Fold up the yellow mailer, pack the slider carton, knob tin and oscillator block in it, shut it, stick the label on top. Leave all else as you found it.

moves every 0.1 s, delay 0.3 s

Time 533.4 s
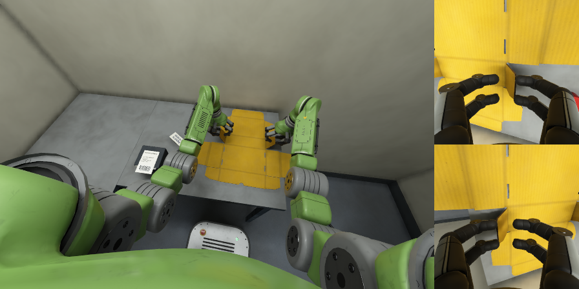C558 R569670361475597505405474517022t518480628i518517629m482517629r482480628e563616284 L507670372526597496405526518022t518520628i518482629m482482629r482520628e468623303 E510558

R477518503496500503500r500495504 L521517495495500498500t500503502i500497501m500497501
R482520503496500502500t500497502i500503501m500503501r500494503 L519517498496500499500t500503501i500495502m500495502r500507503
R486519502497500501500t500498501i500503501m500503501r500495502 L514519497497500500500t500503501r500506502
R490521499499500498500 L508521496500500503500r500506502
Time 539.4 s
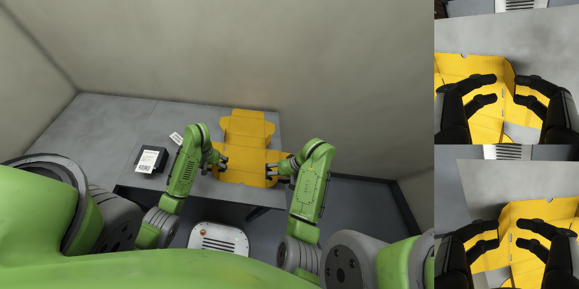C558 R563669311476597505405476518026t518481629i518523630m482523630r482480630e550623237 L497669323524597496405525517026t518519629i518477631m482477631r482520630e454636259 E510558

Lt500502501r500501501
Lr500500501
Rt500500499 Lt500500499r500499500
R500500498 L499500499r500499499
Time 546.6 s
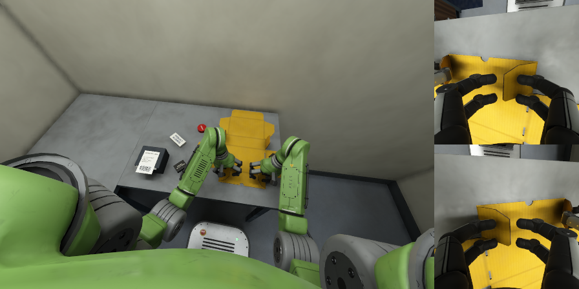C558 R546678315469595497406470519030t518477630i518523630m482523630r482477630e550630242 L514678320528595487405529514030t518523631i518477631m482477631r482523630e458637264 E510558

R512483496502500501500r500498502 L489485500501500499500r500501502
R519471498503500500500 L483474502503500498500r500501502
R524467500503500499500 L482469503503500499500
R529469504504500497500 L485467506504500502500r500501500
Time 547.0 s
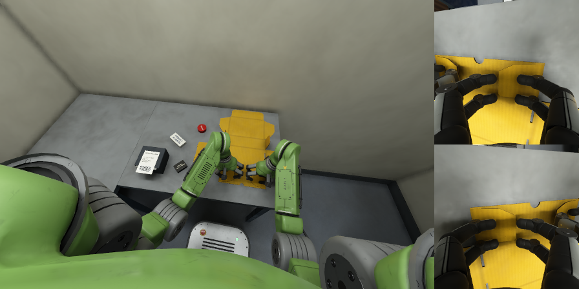C558 R545683314473596497405474519030t518477630i518523630m482523630r482478629e549632241 L515683320524596487404526515030t518523631i518477631m482477631r482522630e459638264 E510558

R536475511503500495500 L492467513505500505500r500500499
R541485516502500495500 L502475523505500507500
R545498518 L514490532503500508500
R546507519500500498500 L523504534502500509500
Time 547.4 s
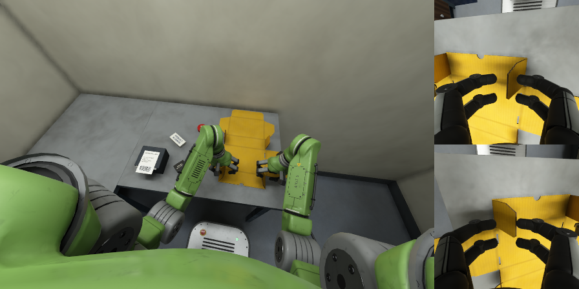C558 R556670315474597502405474518030t518477630i518523630m482523630r482477631e550627242 L508671322525597492405525516030t518523631i518477631m482477631r482523631e457635263 E510558

R546510519500500498500 L527514531502500509500
R545511518500500498500 L529521524502500509500
R544510517500500498500 L529527516502500508500
R535507514501500498500 L524524509502500506500
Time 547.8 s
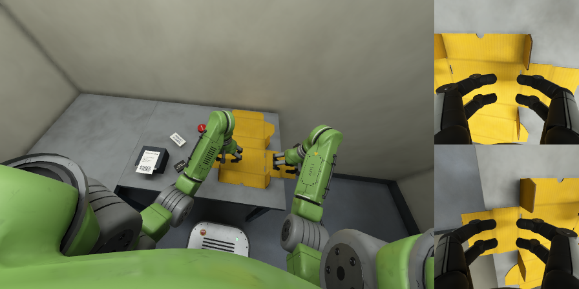C558 R573668322478598504404478518030t518477630i518523630m482523630r482477631e557624252 L511665333515599497403515517030t518523631i518477631m482477631r482523630e466630275 E510558

R517503506501500498500 L512512502
R503500500
hold
hold
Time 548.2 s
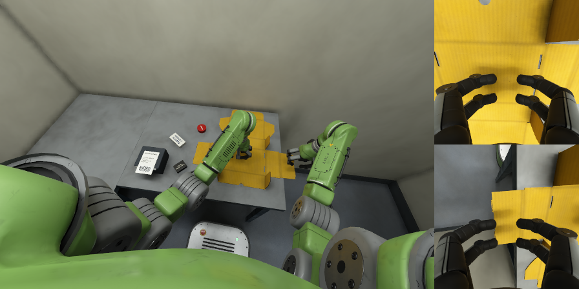C558 R593673330480598503404480517030t518477630i518523630m482523630r482477631e565622262 L524676342500600499402500517030t518523631i518477631m482477631r482523630e476628284 E510558

L499500500
R500501501500500501500 L500501500
R501508500501500507500 L500508500
R502516498503500515500 L499516500
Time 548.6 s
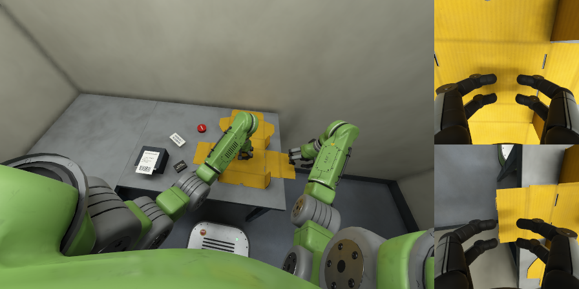C558 R595673330481598503403481517030t518477630i518523630m482523630r482477631e566622263 L525677343500600500402500517030t518523631i518477631m482477631r482523630e477629284 E510558

R502521498504500518500 L498519500501500500500
R501523498503500517500 L498519499
R500523499503501515500 L499517499
R498522499503501513500 L499512499
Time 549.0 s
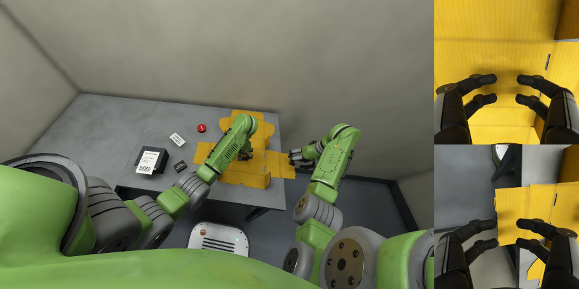C558 R595677330470595505406469517030t518477630i518523630m482523630r482477631e569623264 L525681343500600499402500517030t518523631i518477631m482477631r482523630e477630284 E510558

R485514501502500507500 L498508499
R470504505 Lr500500501
R467492506500500499500 Lt500500501
R471484505500500498500
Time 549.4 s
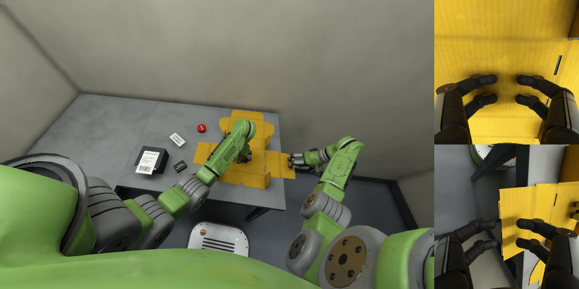C558 R594687330448585509417447515030t518477630i518523630m482523630r482477631e576624267 L525687343500600501402500518029t518523630i518478630m482477630r482523630e476631283 E510558

R477477504499500496500 Lt500501502i500499502r500500502
R480474503499500495500t500500501 Lm500499502
R480473504499500496500 Li500498502
R477475504499500497500r500502499 Lr500500502
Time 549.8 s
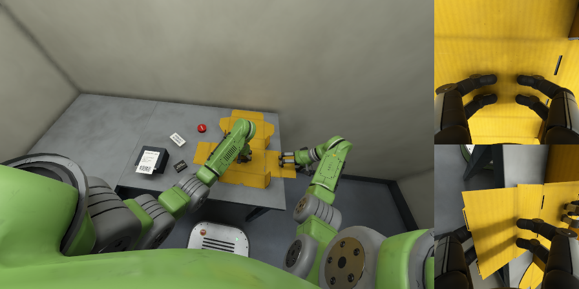C558 R584686333448585510417447515030t518477630i518523630m482523630r482477631e570627265 L525687344501600501402500518029t518523629i518478629m482477630r482523630e476631284 E510558

R473478504498500496500t500504499r500504499 Lt500501503i500497503
R469481505497500495500 Lm500498502
R467486505496500495500t500504499r500504499 Lr500500502
R470486506496500494500t500503499r500503499 Li500497503m500498502
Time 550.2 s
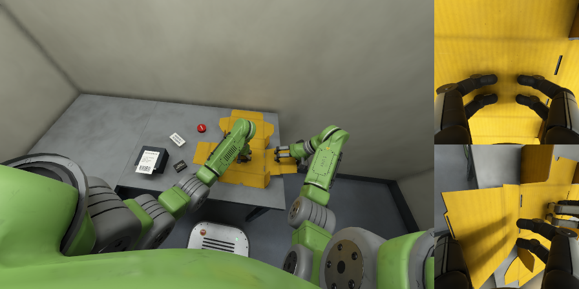C558 R575673335455589509413454516033t518474632i518523630m482523630r482474631e564626263 L525687344500600501402500517029t518523630i518478630m482478630r482523630e476631285 E510558

R481480504497500493500
R493471502498499493500 Lr500501502
R494469501499499494500r500499500 Li500497503
R489471502499500494500
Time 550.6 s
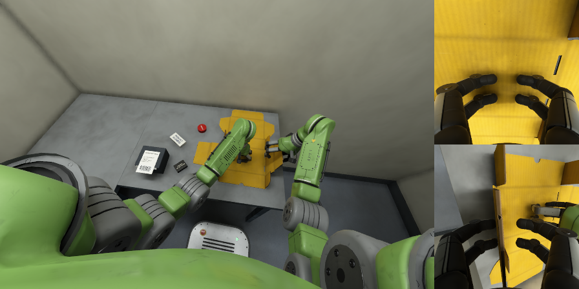C558 R563666337463593504409463518030t518477631i518523630m482523630r482477631e559624264 L526687344501600501402500518029t518522630i518478630m482477630r482522630e477631284 E510558

R481475503499500495500t501500500
R475481504498500496500t500499500 Li500496503
R482490503499500497500 Lm500498502
Lt500503503
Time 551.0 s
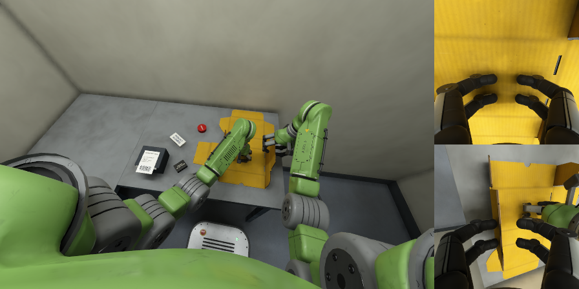C558 R559654337473596502405473518028t518479630i518523630m482523630r482478630e556616265 L525687344501600501402500518029t518522631i518478630m482477631r482523631e477631284 E510558

R500500501t500499500 Lr500502502
hold
R500501500t500497500i500502500m500502500r500498500 L497507498
R493510501499500496500t500492500i500508500m500508500r500492500 L493496499t500503502m500497501
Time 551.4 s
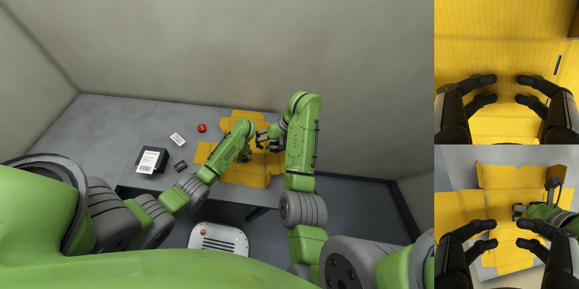C558 R552648338478597501404478518029t519478630i518523630m482523630r482477630e554613266 L526687344501600501402501518029t518522631i518477630m482477631r482522631e477631284 E510558

R486520503499499491500t500489504i500513506m500513506r500487506e490505498 L486484500i500496502e497501499
R482523503500499488500t500487510i500515512m500515512r500483513e487505497 L476479503500500498500m500500499r500500499e488500497
R481523501500500488500t500485515i500516515m500516515r500484515e488509498 L466484504500500496500t500499498i500502498e482500495
R484524500500500491500t500489512r500489510e490512500 L460491504499500496500t500498498i500503498m500502499
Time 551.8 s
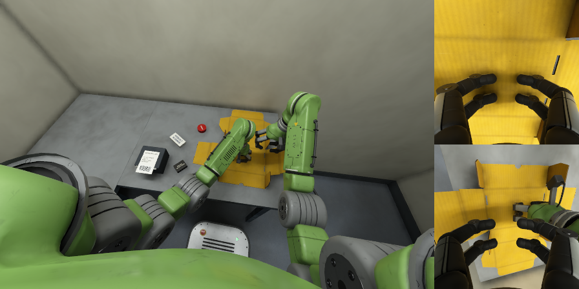C558 R551650338480598501404480518034t519474630i518525631m482525631r482475630e553614266 L524686343500600500402500518032t518524632i518475632m482476632r482523632e476631284 E510558

R488525500501500493500e493513500 L458496505499500496500
R494525500 L459497507499500496500
R498525500500500499500 L460498507499500496500
R500524500t500499499 L460498506499500496500
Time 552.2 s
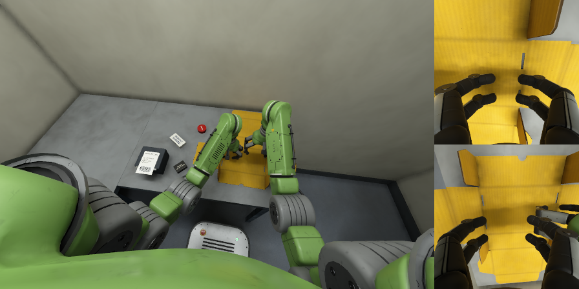C558 R545662339496600499402496518071t519457645i518544645m482544645r482455645e548618265 L511680345505600500402505518033t518524631i518475632m482476631r482523631e469633281 E510558

R500524499t500499500 L459498506499500497500
R500524498 L459498506500500497500
R500522498 L460499506500500496500
R500517498 L467509504499500497500
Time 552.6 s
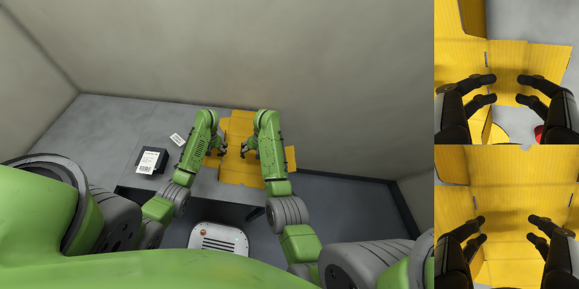C558 R543672340500600499402500518074t519455647i518545647m482545647r482454646e547623264 L496679348511599498402511518031t518523631i518477631m482477631r482523631e461634279 E510558

R500512499 L476520503499500498500
R500508499 L488521502
R501510499m500501500r500501501 L497517500
R501511499i500501500r500502501 L503510500
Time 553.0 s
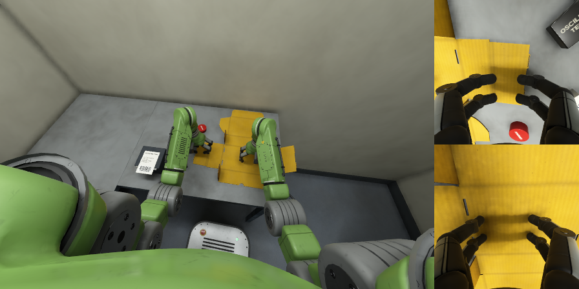C558 R543682340500600499402500518075t519454647i518545647m482545647r482454646e547627263 L477680351518598497403518517031t518523631i518477631m482477631r482523631e455634278 E510558

L506504500
Ri500501501 L508503500
Rm500502501r500503501 L508502499
Rr500503502 L506500499t500501501i500501500m500501500r500499500
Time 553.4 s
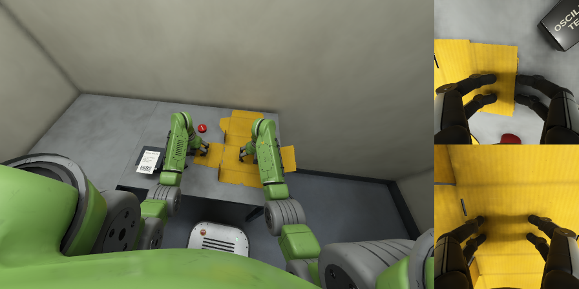C558 R543683341500600500402500518075t519454647i518545646m482545646r482453646e547628265 L474687353519598497403519517030t518523630i518477631m482477631r482523630e455636280 E510558

Ri500502501 L505498499499500498500t500497499i500506498m500506498r500494498
Rm500503501r500504502 L504493499498500492500t500493497i500510495m500510495r500488495
L504488500497500486500t500490495i500512494m500512494r500485493
Rr500505502 L506484499497500482500t500492497i500506498m500506498r500488495
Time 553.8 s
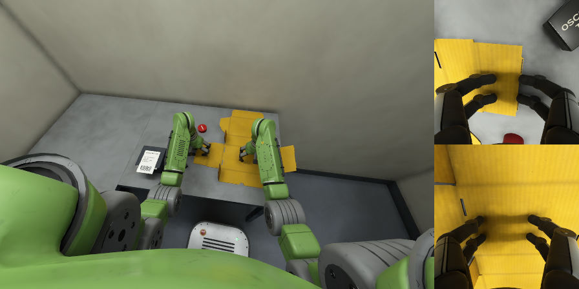C558 R543683341500600500402500518075t519454647i518544646m482544646r482453646e548628265 L476686353518598498403518518033t518526631i518477631m482477631r482525631e455636279 E510558

Ri500503501m500504501 L509482499497500481500t500496499i500499501m500499501r500493498
R502511498i500504501m500505501r500507501 L512482498497500484500t500500501i500495503m500495503r500497500
L514483498497500487500t500502502i500494503m500494503r500499501
Ri500505502m500505501r500508501 L516486497498501492500t500502502i500495502m500495502r500500501
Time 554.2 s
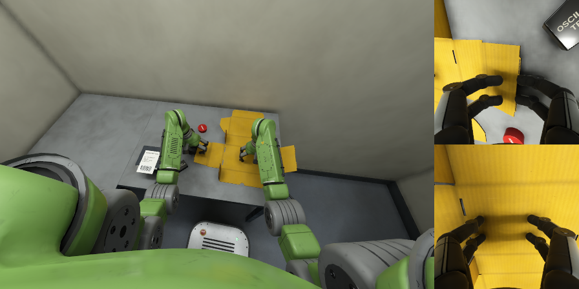C558 R544683341500600501402500518073t519454647i518543646m482543646r482452647e548628265 L476681353535593495408535517018t518521628i518488626m482488626r482521629e453636280 E510558

Rm500505501 L518488497t500500502i500496501m500496501
Ri500504501m500505500r500507501 L520491497499500501500m500497501
L519494497500500503500t500500502i500498501
L517496497500500503500t500501502m500498501r500501502
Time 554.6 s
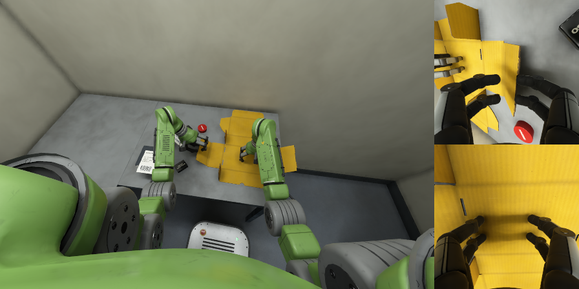C558 R544683341500600501402500518074t519454647i518545646m482545647r482453647e548628265 L479674352551586492416552515023t518522629i518483629m482483629r482521629e451635282 E510558

L512499498500500502500i500498500
Rm500501500 L494503501500500503500
Rm500499500r500507501 L475509504500500505500i500499500
L471518505501500507500t500501501
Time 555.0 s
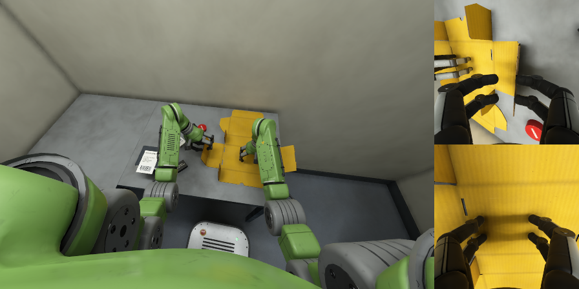C558 R544683341500600501402500518076t519454647i518546647m482548647r482454647e547627265 L486669351548587492414549516025t518521629i518479630m482479630r482521629e453634282 E510558

L475523505501500508500t500501500i500499500m500498500r500501500
Rm500498500 L485517503501500506500t500501500i500499500
Rm500497500 Lm500499500r500501500
L500501501
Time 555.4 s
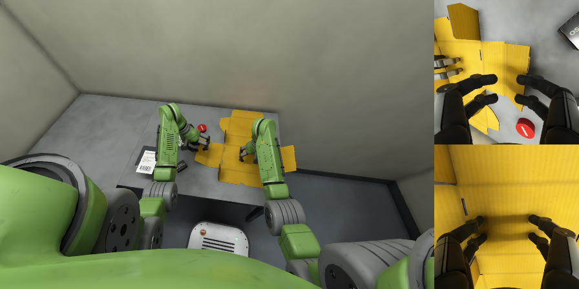C558 R543683341500600500402500518076t519454647i518546647m482549647r482454647e547627265 L478673352542590493411543516028t518522631i518478630m482479630r482522630e452634282 E510558

Rm500497500r500507500
Ri500503500
Rm500497500
hold
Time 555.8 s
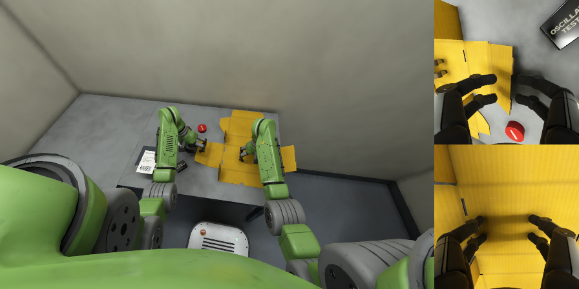C558 R543683341500600500402500518075t519454647i518546647m482547647r482454647e547627265 L474677353537593494409538517030t518523630i518477630m482477630r482523631e451634281 E510558

hold
Ri500503501m500497500r500508501 L501501502
hold
Rm500496500
L500500500
Rr500509501 L501505500
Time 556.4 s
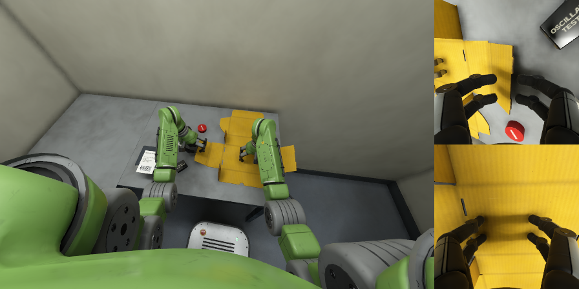C558 R543683341500600501402500518075t519454647i518546646m482547646r482454646e547628265 L474678353537593494409538517030t518523630i518477630m482477630r482523631e451634282 E510558

L503516501499500498500
Rr500509502 L511518500498500496500
L523509498498500496500
Rm500498501 L531501495499499495500
L535497494499499494500
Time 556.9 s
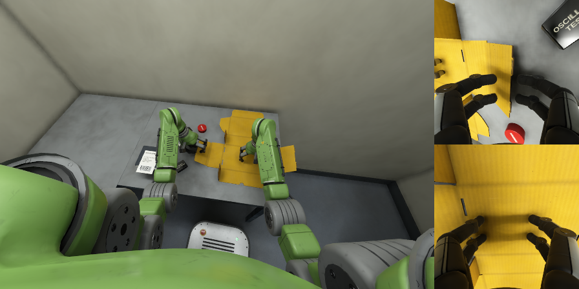C558 R543683341500600500402500518075t519454647i518546646m482545646r482454646e547628265 L475681353538592493409539516030t518523630i518477630m482477630r482523631e451635281 E510558

Rr500510501 L532491495499500495500
L525480497500500498500
L522473498500500502500
L524472497500500505500
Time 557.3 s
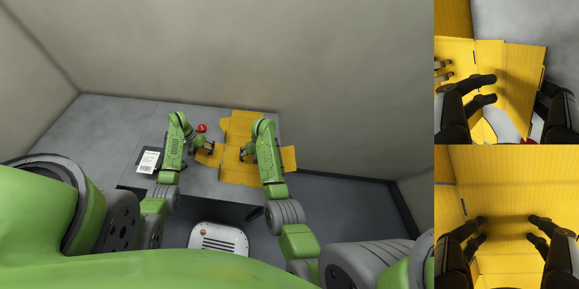C558 R544683341500600501402500518075t519454647i518545646m482545647r482454647e547627265 L488682351545589492412546515030t518523631i518477630m482477630r482523631e454637280 E510558

Rm500500501 L528476497500501507500t500498500
L532482496498501508500
Ri500503501 L527482497498500508500r500498500
Rr500510500 L514475499500500508500r500499500
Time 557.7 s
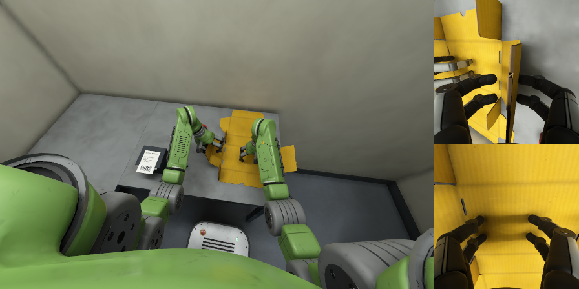C558 R544683341500600501402500518075t519454647i518545646m482544647r482454647e548628265 L498672349543590492411544515031t518524631i518477630m482477630r482524631e457635281 E510558

Rm500499500 L506470501501500507500
Rm500499500 L508470500501500506500
L514473499500501506500
Rm500499500 L522479497500501506500
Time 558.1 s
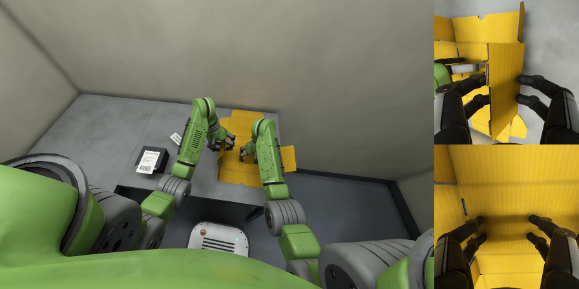C558 R543683341500600501402500518076t519454647i518546647m482545647r482454647e547628265 L507662347532594491407533515030t518523631i518477630m482477630r482523631e463630285 E510558

Rm500500499r500510501 L522486498501500504500
Ri500502501m500500499 L511494499
Rm500499500 L502499501t500501500
Ri500501501m500501500
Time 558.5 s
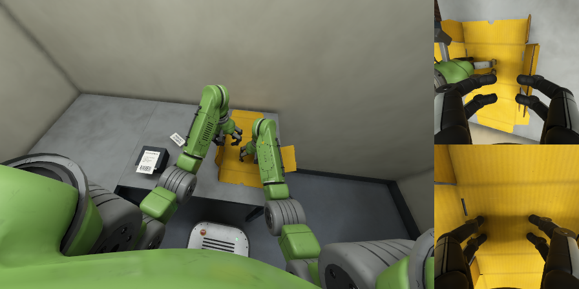C558 R544683341500600501402499518076t519454647i518546647m482545647r482454646e547628265 L512651347524597492404525516029t518523631i518477630m482477630r482523631e469620288 E510558

hold
Ri500501501 Le498483495
R499511498i500501501 Le498483495
Le498483495
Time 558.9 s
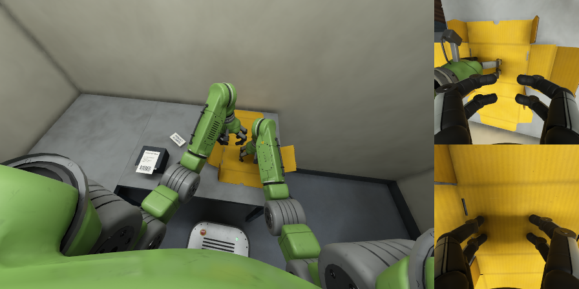C558 R543683341500600500402500518076t519454647i518546647m482545646r482455646e547627265 L516649346521597493404522516030t518523631i518477630m482477630r482523631e470619289 E510558

L499501501
Ri500500501 Le498483495
Le498483495
Le498482495
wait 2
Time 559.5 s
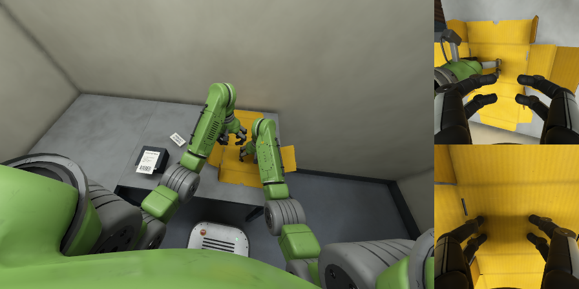C558 R543683341500600500402500518076t519454647i518546647m482546646r482454646e547627265 L516649346521597493404522516030t518523631i518477630m482477630r482523631e470619289 E510558

L497510481501500501500e493507481
L494520461502500502500
L492523453502501502500
Ri500499501 L492522453502501502500
R499511497499499500500 L491521454
Rr500509501 L490520454
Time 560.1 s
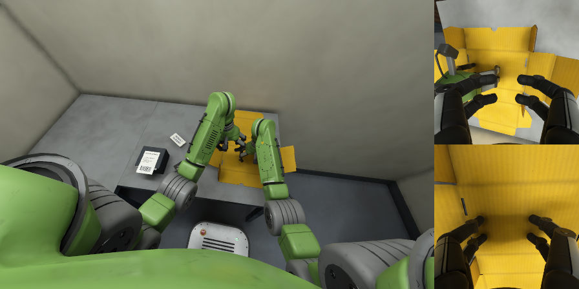C558 R543683341500600500402500518076t519454647i518546646m482546646r482455646e547628264 L515652340520598494404521516030t518523631i518477630m482477630r482523631e467624280 E510558

L491520455
L492522458
L494528471
Ri500499501 L496534484
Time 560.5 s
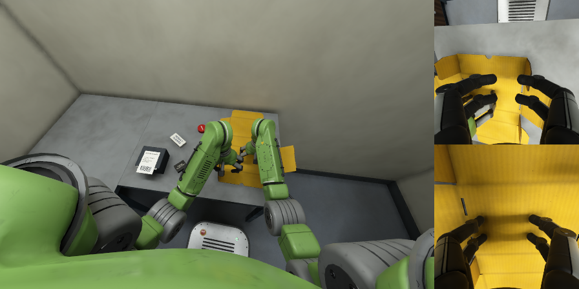C558 R543683341500600501402500518076t519454647i518546646m482546646r482455647e547628265 L510663317519598497403519517030t518523631i518477630m482477630r482523631e458633262 E510558

L499536494
L500532501
L501514510
Ri500498502 L503494518
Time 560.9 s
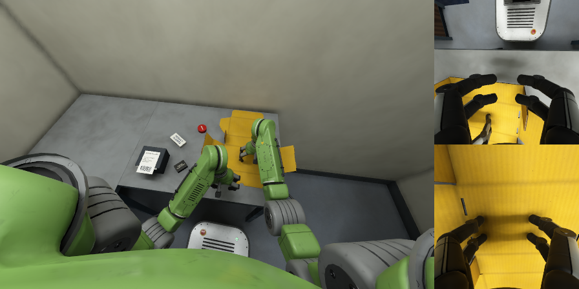C558 R543683341500600501402500518076t519454647i518546646m482546646r482455647e547628265 L507675303518598497403519518030t518523631i518477630m482477630r482523631e449639251 E510558

L503483520499500500500
L503479520498500500500
Ri500498501 L503480522497500501500
Ri500497501 L504482524496500501500
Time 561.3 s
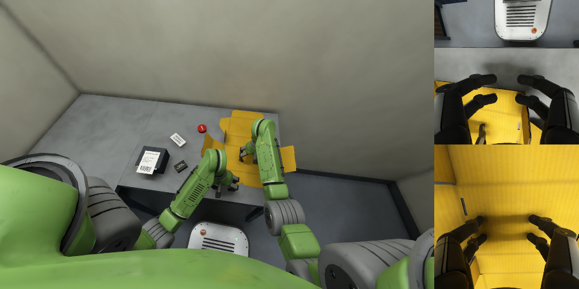C558 R543683341500600501402500518076t519454647i518546646m482546646r482454647e547628265 L508682305518598496403519518030t518523631i518477630m482477630r482523631e450641252 E510558

L504486526495501501500
L505489528494501501500
Ri500496500r500508500 L505494530494501501500r500501500
L504499530494501501500r500501501
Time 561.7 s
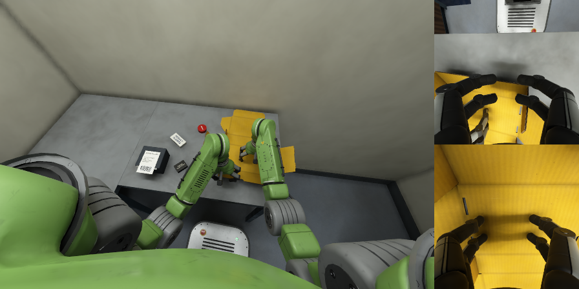C558 R543683342500600501402500518077t519454647i518547647m482546646r482455647e547628265 L509673314518598491403519515030t518523631i518477630m482477630r482523631e457638261 E510558

Ri500495500 L504503529493501501500
L504503526494501501500r500502502
Ri500494501r500507501 L504490517502500499500
L504477511510500498500r500502502
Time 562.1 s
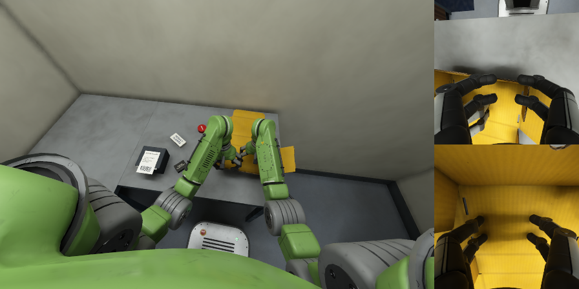C558 R543683342500600501402500518077t519454647i518547646m482546646r482455647e547628265 L511669326516597483403518514030t518523631i518477630m482477630r482522629e464631274 E510558

Ri500494501 L506481523512500498500
Ri500493501m500500501r500507501 L508491540510500498500r500501500
L509497548509501498500r500499499
L509499550510500498500
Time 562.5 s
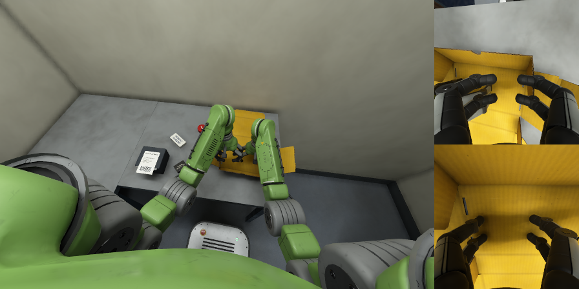C558 R543683341500600501402500518077t519454647i518547646m482545646r482455646e547628264 L513665334516598485403518515030t518523631i518477630m482477630r482523631e467628280 E510558

Ri500493501 L509499549510500498500
L508500549509500498500
Ri500492501r500507501 L508502550509500498500
L507505549508499498500
